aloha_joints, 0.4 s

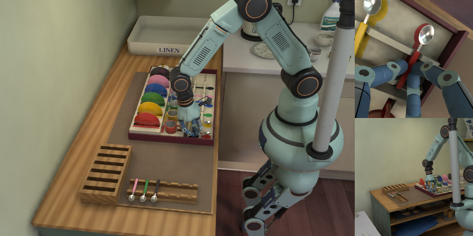R joints -15 26 114 3 47 -76, 370 116 42, -23 0 -97, 1 100 0, 4, tips 0 -18 146, 6 2 148, -5 2 147. Torso joints 304. Base. Camera 315 1126 940, 9 -77 -63, -99 -12 0
[-0.259, 0.459, 1.983, 0.046, 0.824, -1.334, 0.03, 0.000, -0.018, 0.146, 0.006, 0.002, 0.148, -0.005, 0.002, 0.147, 0.304, 0.000, 0.000, 0.000]

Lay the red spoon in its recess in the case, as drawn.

[-0.259, 0.461, 1.981, 0.046, 0.825, -1.333, 0.06, 0.000, -0.021, 0.145, 0.007, 0.005, 0.148, -0.007, 0.004, 0.147, 0.304, 0.000, 0.000, 0.000]
